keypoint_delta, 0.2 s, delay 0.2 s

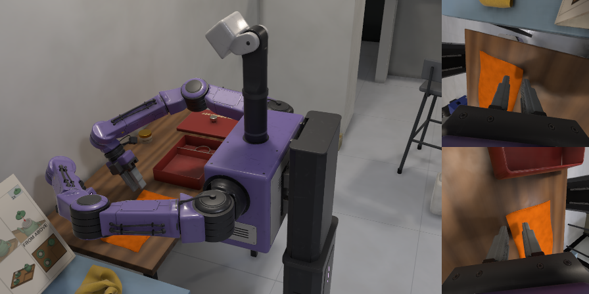R -329 983 1355, 47 86 -20, 79 -51 -35, 28. L -412 984 1152, 47 86 -19, -80 51 32, 24. Base. Camera 1803, -2 53 85, 100 5 0

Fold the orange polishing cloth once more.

R512477480478508510476510477 L529439441468510514473522512 B500500500
